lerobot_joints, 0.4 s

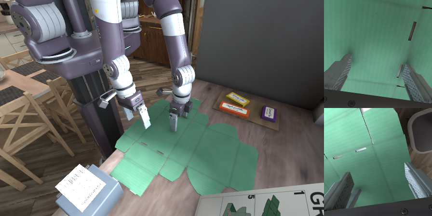R joints -11 27 43 115 7 -17 -77, 352 -140 78, 22 1 -98, -97 15 -22, 94. L joints -26 61 20 73 -1 27 26, 467 -7 20, -1 1 -100, 0 100 1, 93. Torso joints 948. Base. Camera 653 -429 497, -41 63 -66, 85 53 -2
{"right_j1.pos": -11.3, "right_j2.pos": 26.8, "right_j3.pos": 42.5, "right_j4.pos": 115.3, "right_j5.pos": 7.0, "right_j6.pos": -17.4, "right_j7.pos": -77.3, "right_grip.pos": 100, "left_j1.pos": -25.8, "left_j2.pos": 61.0, "left_j3.pos": 19.8, "left_j4.pos": 72.8, "left_j5.pos": -0.5, "left_j6.pos": 26.8, "left_j7.pos": 26.2, "left_grip.pos": 99, "t1.pos": 948.0, "forward.pos": 0.0, "left.pos": 0.0, "turn_left.pos": 0.0}

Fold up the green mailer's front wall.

{"right_j1.pos": -16.2, "right_j2.pos": 25.8, "right_j3.pos": 43.4, "right_j4.pos": 117.8, "right_j5.pos": 9.2, "right_j6.pos": -19.7, "right_j7.pos": -82.7, "right_grip.pos": 100, "left_j1.pos": -25.6, "left_j2.pos": 62.8, "left_j3.pos": 19.9, "left_j4.pos": 71.6, "left_j5.pos": -0.2, "left_j6.pos": 26.2, "left_j7.pos": 25.6, "left_grip.pos": 99, "t1.pos": 947.8, "forward.pos": 0.1, "left.pos": 0.0, "turn_left.pos": 0.0}
